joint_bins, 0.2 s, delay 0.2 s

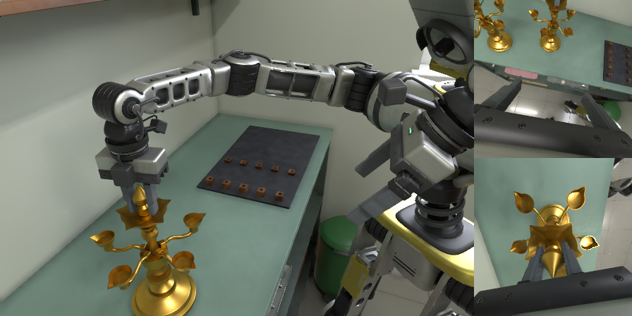R joints 102 24 -99 51 -79 94 155, 590 -213 273, 0 0 -100, -78 62 0, 31. L joints 115 46 -76 137 -80 74 -132, 313 47 379, 37 -44 -82, -76 -65 0, 110. Torso joints 468. Base. Camera 636 304 665, -37 -77 -52, -89 45 -3

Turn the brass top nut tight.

128 128 128 128 128 128 129 107 128 128 128 128 128 128 128 255 128 128 128 128
